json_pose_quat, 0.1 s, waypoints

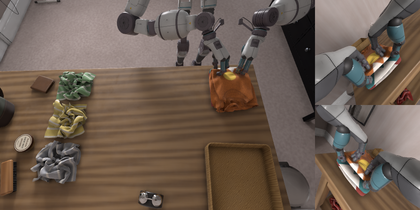R 602 11 848, 24 10 -97, 89 37 26, 24, tips 21 36 154, 30 81 155, 6 81 155. L 606 125 847, 24 -9 -97, -90 36 -26, 26, tips 22 -35 153, 30 -82 154, 6 -82 154. Base. Camera 1154 -291 1641, -41 -4 -91, 3 100 -6
{"right": {"position": [0.602, 0.011, 0.848], "rotation": [0.073, 0.549, 0.826, 0.109], "gripper": 0.024, "thumb": [0.021, 0.036, 0.154], "index": [0.030, 0.081, 0.155], "middle": [0.006, 0.081, 0.155]}, "left": {"position": [0.606, 0.125, 0.847], "rotation": [0.074, -0.556, 0.821, -0.108], "gripper": 0.026, "thumb": [0.022, -0.035, 0.153], "index": [0.030, -0.082, 0.154], "middle": [0.006, -0.082, 0.154]}, "base": [0.000, 0.000, 0.000]}

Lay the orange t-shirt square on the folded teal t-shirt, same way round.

{"right": {"position": [0.606, 0.012, 0.850], "gripper": 0.000, "thumb": [0.022, 0.049, 0.153], "index": [0.030, 0.069, 0.155], "middle": [0.006, 0.067, 0.154]}, "left": {"position": [0.610, 0.123, 0.849], "rotation": [0.073, -0.557, 0.820, -0.107], "gripper": 0.009, "thumb": [0.021, -0.045, 0.153], "index": [0.030, -0.074, 0.154], "middle": [0.006, -0.073, 0.154]}}
